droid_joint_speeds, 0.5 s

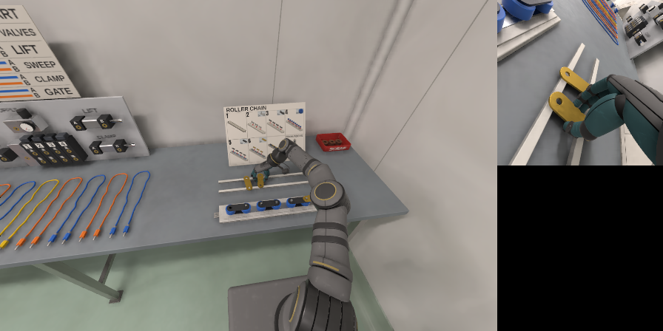R joints 33 77 59 49 -21 69 -83, 605 9 18, 0 0 -100, 16 99 0, 24, tips 13 20 104, 18 57 105, 4 57 105. Torso joints 552. Base. Head -8 43. Camera 22 147 670, 72 -10 -68, -14 -99 0

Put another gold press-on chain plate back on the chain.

[0.24, -0.35, 0.07, 0.39, 0.09, -0.10, 0.27, 0.88, 0.000, 0.000, 0.000, 0.000, 0.000, 0.000, 0.000, 0.000, 0.000, 0.000, 0.000, 0.000, 0.000, 0.00, 0.00]
